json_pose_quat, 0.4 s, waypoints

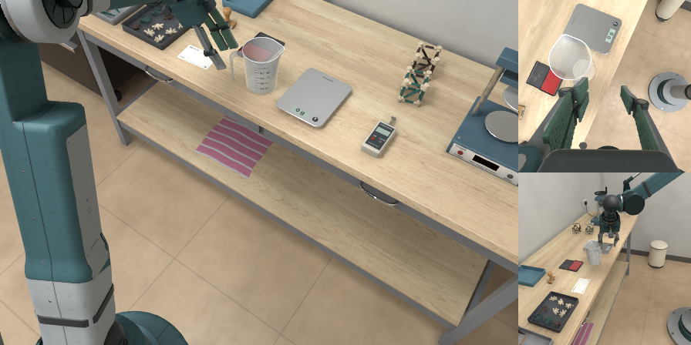R 348 -791 1099, -34 -19 -92, -39 92 -4, 72. Camera -331 -18 1965, 33 -47 -82, -82 -58 0
{"arm": {"position": [0.348, -0.791, 1.099], "rotation": [0.191, 0.192, -0.961, 0.061], "gripper": 0.072}}

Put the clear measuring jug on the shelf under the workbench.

{"arm": {"position": [0.407, -0.831, 1.093], "rotation": [0.215, 0.329, -0.916, 0.077]}}
